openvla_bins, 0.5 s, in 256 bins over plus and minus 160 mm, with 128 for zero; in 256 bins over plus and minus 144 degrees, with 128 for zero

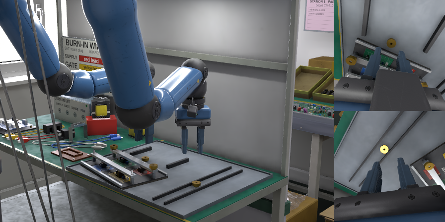R 72 108 1451, -1 97 24, -99 2 -11, 34. L -76 90 1670, 0 97 24, 78 15 -60, 34. Base. Camera 572, 0 -97 -24

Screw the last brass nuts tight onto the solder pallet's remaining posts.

140 183 137 128 93 120 93 131 155 134 128 114 125 93 128 128 128
